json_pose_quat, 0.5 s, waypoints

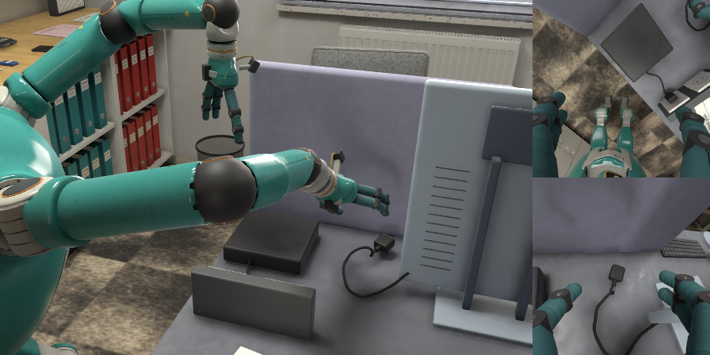R 726 -232 152, 75 16 -64, 49 -79 37, 92, tips 0 -57 146, 12 53 147, -12 53 147. L 499 -36 312, 0 0 -100, 0 -100 0, 126, tips 0 75 145, 12 -74 147, -12 -74 147. Camera 58 -1089 768, 41 79 -45, 89 -45 1
{"right": {"position": [0.726, -0.232, 0.152], "rotation": [0.063, 0.849, 0.317, 0.418], "gripper": 0.092, "thumb": [0.000, -0.057, 0.146], "index": [0.012, 0.053, 0.147], "middle": [-0.012, 0.053, 0.147]}, "left": {"position": [0.499, -0.036, 0.312], "rotation": [0.000, 1.000, 0.001, 0.000], "gripper": 0.126, "thumb": [0.000, 0.075, 0.145], "index": [0.012, -0.074, 0.147], "middle": [-0.012, -0.074, 0.147]}}

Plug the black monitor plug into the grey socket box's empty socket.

{"right": {"position": [0.762, -0.235, 0.100], "rotation": [-0.054, 0.932, 0.152, 0.325], "gripper": 0.079, "thumb": [0.000, -0.050, 0.145], "index": [0.012, 0.047, 0.146], "middle": [-0.012, 0.047, 0.146]}, "left": {"position": [0.498, -0.036, 0.313]}}
